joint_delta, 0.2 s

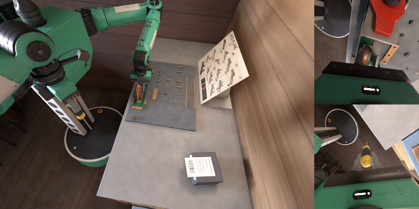R joints 117 60 -78 127 -56 108 4, 375 -256 335, 0 1 -100, 94 -35 -1, 28. L joints 95 41 -106 126 85 -72 11, 443 119 48, 1 -9 -100, 96 28 -1, 20. Torso joints 614. Base. Camera 694 -435 716, -15 57 -81, 95 31 4

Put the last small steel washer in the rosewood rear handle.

R500500500500500500500472 L500501500499500500499505 B500500500
